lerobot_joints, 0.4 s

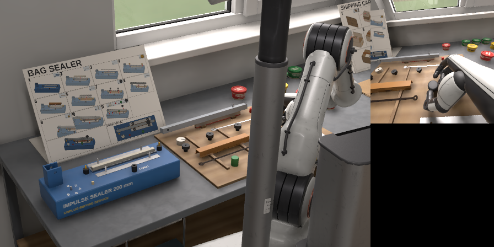R joints 52 35 97 45 69 -87, 572 -304 32, 12 61 -79, 98 -20 0, 27, tips 23 32 155, 23 101 156, 8 61 105, -14 57 94, -31 56 84. Torso joints 388. Base. Camera -729 631 887, 80 -39 -47, -43 -90 1
{"j1.pos": 52.4, "j2.pos": 34.5, "j3.pos": 97.0, "j4.pos": 44.5, "j5.pos": 69.3, "j6.pos": -87.2, "grip.pos": 20, "thumb_x.pos": 22.9, "thumb_y.pos": 32.4, "thumb_z.pos": 154.9, "index_x.pos": 23.3, "index_y.pos": 101.1, "index_z.pos": 155.9, "middle_x.pos": 8.3, "middle_y.pos": 61.3, "middle_z.pos": 105.3, "ring_x.pos": -13.8, "ring_y.pos": 57.0, "ring_z.pos": 93.5, "little_x.pos": -30.6, "little_y.pos": 55.9, "little_z.pos": 84.1, "t1.pos": 388.5, "forward.pos": 0.0, "left.pos": 0.0, "turn_left.pos": 0.0}

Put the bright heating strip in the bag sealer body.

{"j1.pos": 52.3, "j2.pos": 33.6, "j3.pos": 96.8, "j4.pos": 43.7, "j5.pos": 69.9, "j6.pos": -86.1, "grip.pos": 20, "thumb_x.pos": 22.6, "thumb_y.pos": 32.4, "thumb_z.pos": 154.9, "index_x.pos": 23.2, "index_y.pos": 101.1, "index_z.pos": 155.8, "middle_x.pos": 8.3, "middle_y.pos": 61.3, "middle_z.pos": 105.4, "ring_x.pos": -13.8, "ring_y.pos": 56.9, "ring_z.pos": 93.5, "little_x.pos": -30.3, "little_y.pos": 56.0, "little_z.pos": 84.4, "t1.pos": 388.4, "forward.pos": 0.1, "left.pos": 0.0, "turn_left.pos": 0.0}
